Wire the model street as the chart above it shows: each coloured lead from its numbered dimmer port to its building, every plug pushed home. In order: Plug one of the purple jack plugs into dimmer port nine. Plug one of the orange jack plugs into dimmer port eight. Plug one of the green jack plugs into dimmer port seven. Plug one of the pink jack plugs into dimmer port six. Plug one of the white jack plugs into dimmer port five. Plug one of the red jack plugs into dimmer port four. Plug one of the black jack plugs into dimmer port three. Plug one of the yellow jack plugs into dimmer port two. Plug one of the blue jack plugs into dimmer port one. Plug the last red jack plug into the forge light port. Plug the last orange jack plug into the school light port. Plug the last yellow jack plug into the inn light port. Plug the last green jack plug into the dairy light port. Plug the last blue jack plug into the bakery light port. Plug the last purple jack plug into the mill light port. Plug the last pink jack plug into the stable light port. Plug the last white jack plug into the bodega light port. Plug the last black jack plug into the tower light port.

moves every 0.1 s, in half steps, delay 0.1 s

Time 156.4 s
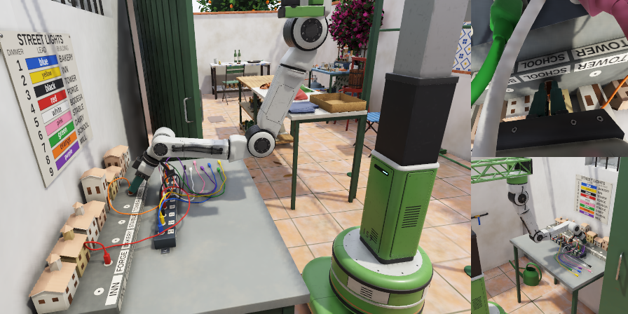C522 R402634492441580493512500401011e521588490

R504498501
hold
hold
R504498501500500498510
hold
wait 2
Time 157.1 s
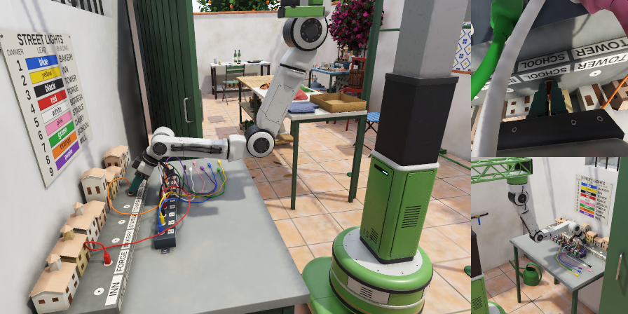C522 R402634492442581493512500401011e520588490

hold
hold
R506482499
R516452501
R529424505502498500500
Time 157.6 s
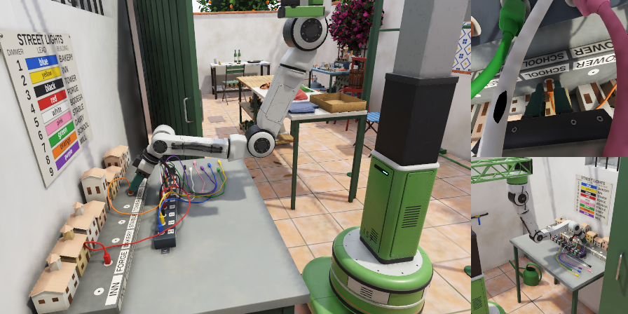C522 R404629492442581493512500401021e522588490

R538408512506494497500
R549406525511490494500
R561414537517484491500
R571428551522480488500
R579444564526478488500
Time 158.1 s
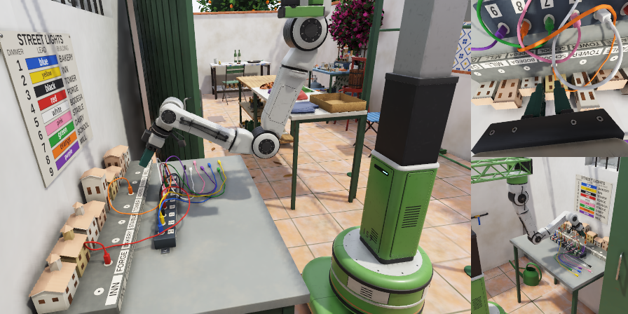C522 R418606500447585497523511403021e526590492

R585460574530476485500
R586474579532474483500
R586482581533472480500
R589490585537470480500
R587496585541470477500
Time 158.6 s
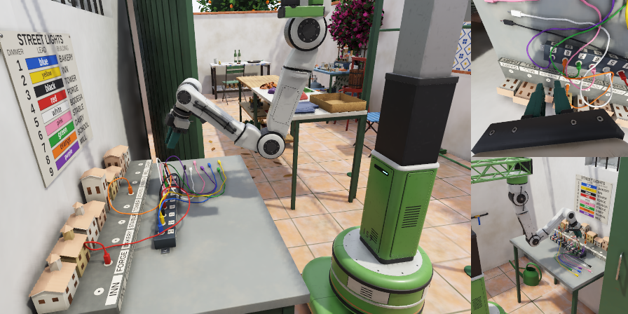C522 R438599518458590509546530416021e530592495

R584504582543470475500
R579510578543470475500
R575514575541468475500
R570520570540470473500
R565524565542470473500
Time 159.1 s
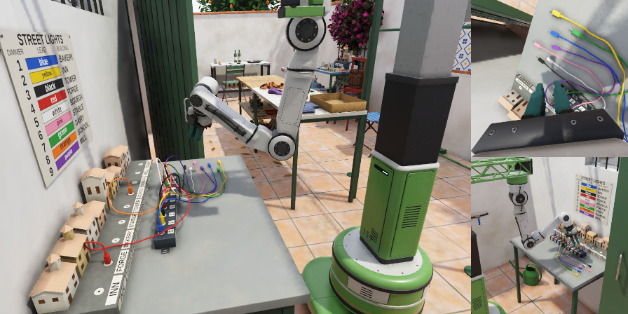C522 R459601539471590533574543448021e541594496

R560530561542470471500
R556536556540472471500
R549542551540472473500
R543546544540470471500
R538552536538470472500
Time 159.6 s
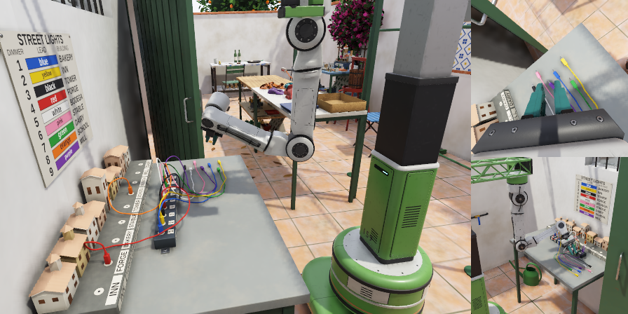C522 R474611554480579559593534486021e557595494

R531556531538470472500
R526562526536472472500
R519566519534474472500
R512566512527478477500
R507560507518484485500
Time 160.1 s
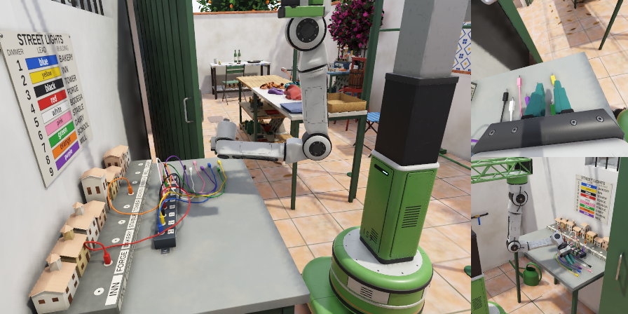C522 R481629562481560578598505520021e572594494

R503542504511492492500
R502520502504496497500
hold
hold
hold
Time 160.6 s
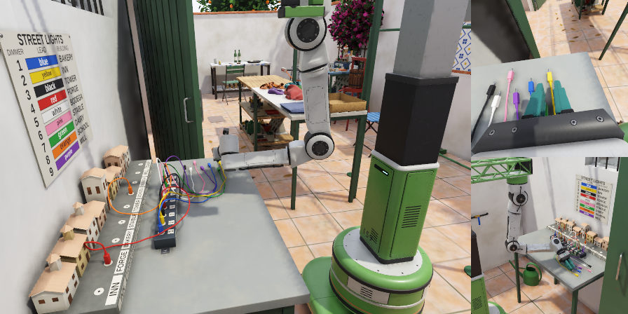C522 R482634562480557579597500525021e573594494

R495504517
R491508534
R490514540
R492516536
R495520529
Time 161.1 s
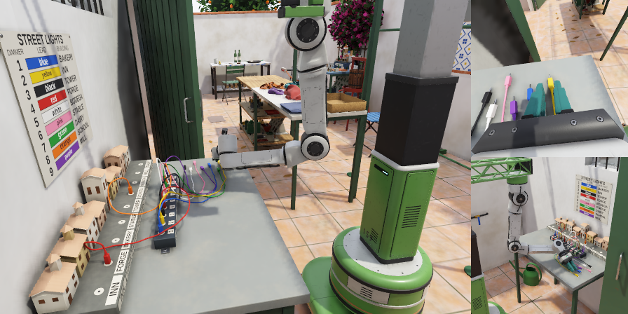C522 R480637570480558579597500524021e569594495

R495520521
R496518515
R497516509
R499510504
R500504502
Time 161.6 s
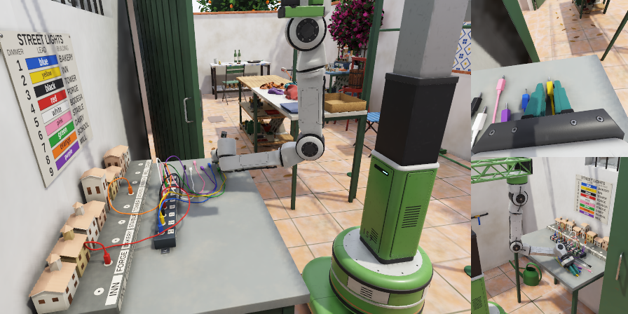C522 R479642573480557579597500524021e566595495

hold
hold
R500498500500500500479
hold
R500500500
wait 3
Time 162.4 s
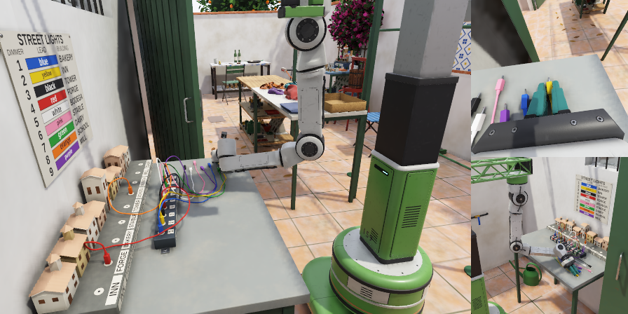C522 R479642574480557579597500524012e566595495

hold
hold
R502470486498500502500
R503440467497500505500
R503426443493502509500
R500428425488502514500
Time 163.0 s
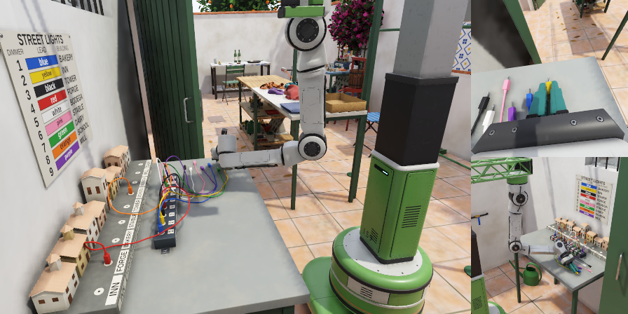C522 R479634569478558578597503524011e571594495

R498434411486502516500
R497440403484502517500
R496450397484504517500
R495456395482504517500
R493460394482502517500e508498489
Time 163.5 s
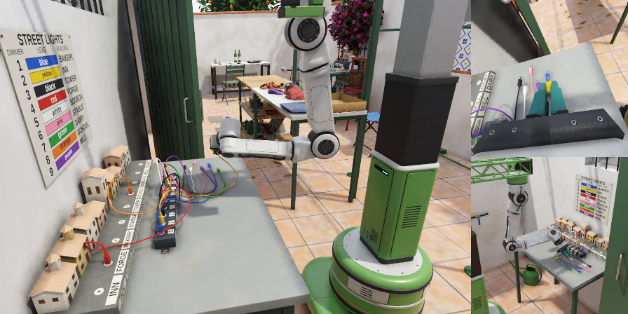C522 R479618544470564571595521521011e578593493

R490464390480502517500
R490468388480504517500
R490470388478504516500
R488472388478502516500
R486474387476502516500
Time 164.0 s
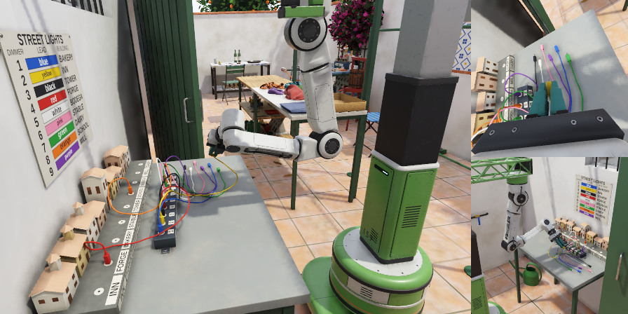C522 R476609515461571559591539513011e577593492

R486476385476504516500
R486478385474504516500
R484480385474504514500
R484480385472504515500
R482482385472506515500
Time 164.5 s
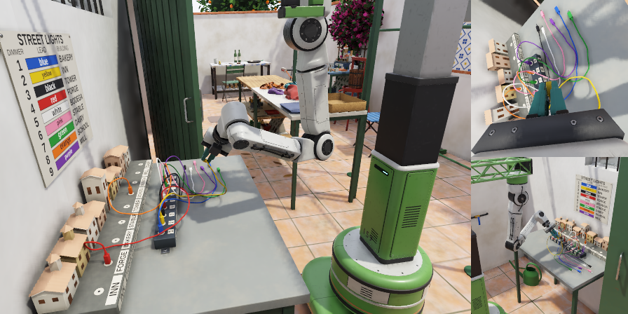C522 R473603487453576545585552501011e569594491

R482484385472506513500
R479484384469506511500
R477484384469506511500
R475486384469506509500
R473486385467508507500
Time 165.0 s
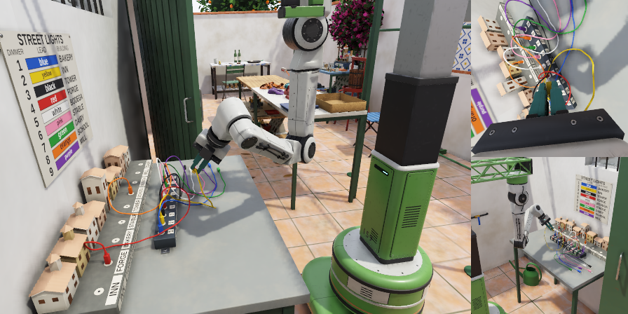C522 R468599457446579528578559482011e553595487

R472488387467510507500
R470488387467510507500
R466488388466510505500
R460488389466512503500
R456490390464516502500
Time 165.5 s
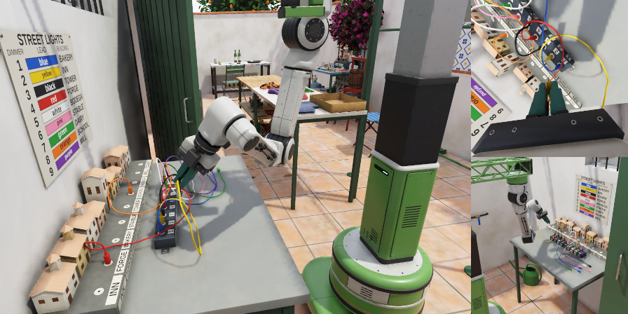C522 R460596423443581508571554455011e530590478

R450492392464518502500
R445496397464518500500e439464459
R439500400465520499500
R431508408465524497500
R426520415465526497500
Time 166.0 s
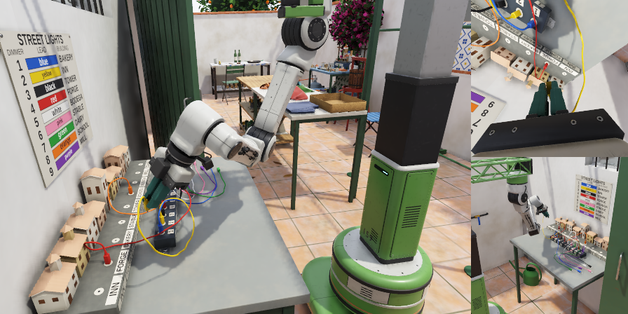C522 R447595398442582495562539431011e517582468

R424538429465528496500
R426554441467530495500
R435572458469534495500
R447582472471534495500
R461582486477528494500
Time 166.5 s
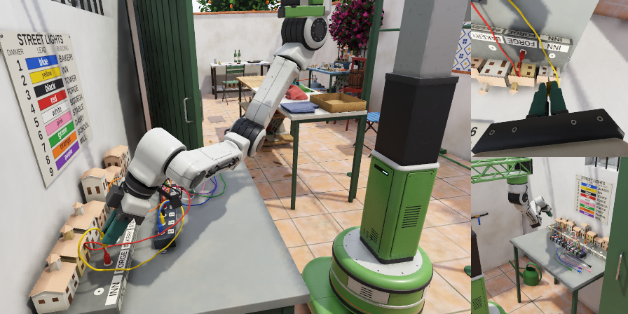C522 R427609380443581487537511408011e508572455

R475572494483522497500
R486560498489512498500
R490550500496506499500
R492540501
R498530500
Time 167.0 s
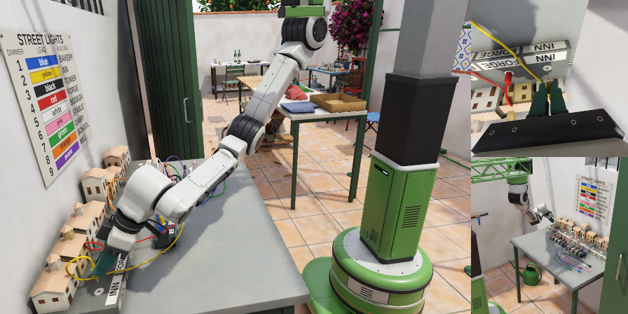C522 R422626378444582486524500403011e507569451

R500518500
R500506500
hold
hold
hold
R498504502
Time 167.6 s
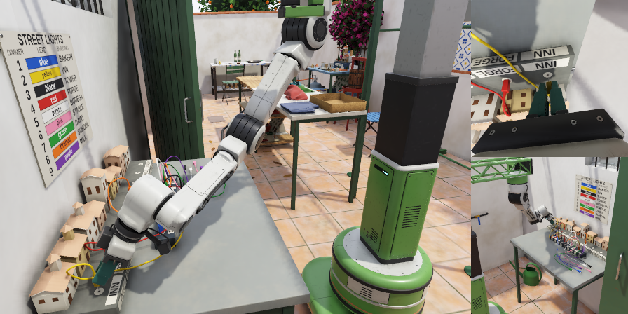C522 R422629378444581486524500403011e508568450

R498508502
R500510500
R500508500
R500508500
R500508500
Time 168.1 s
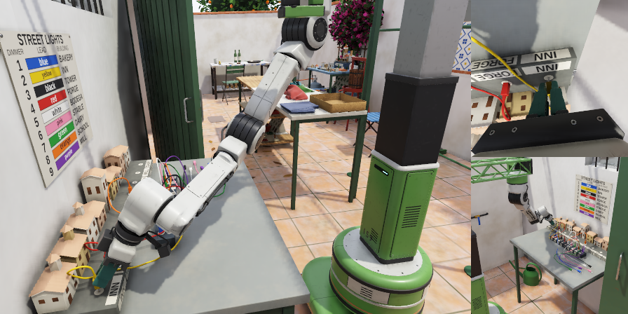C522 R422631378444582486524500403011e508568450

hold
hold
hold
R500512502
R502520502
R502524502
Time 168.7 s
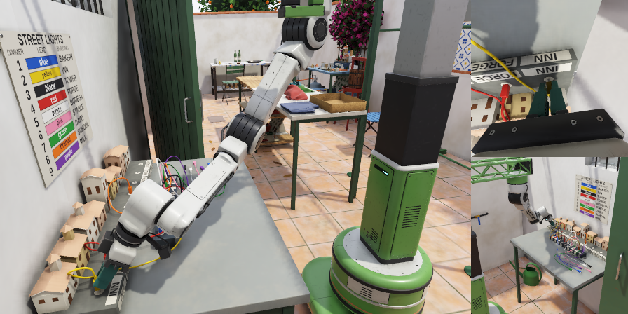C522 R422633378443581486524500403011e508568449

R502524502
hold
hold
R500508502
R500502502
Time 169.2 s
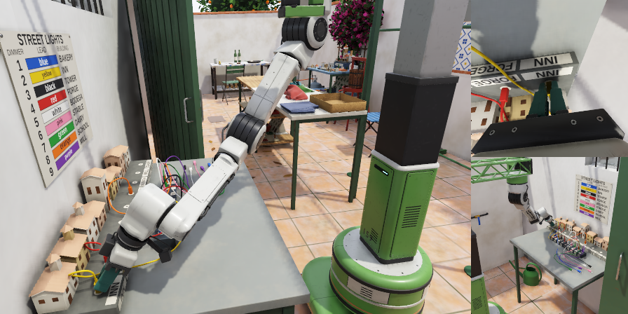C522 R422634378443581486524500403011e508568449

R500500502
hold
hold
R502500500500500500510
hold
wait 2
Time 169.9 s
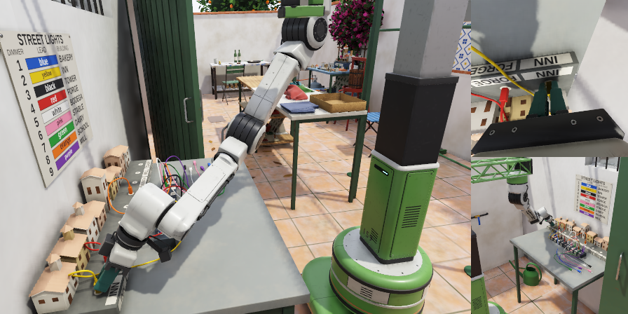C522 R422634378443581486524500403018e508568449

R500498500
hold
R504482501
R515454504
R524430512503498504500
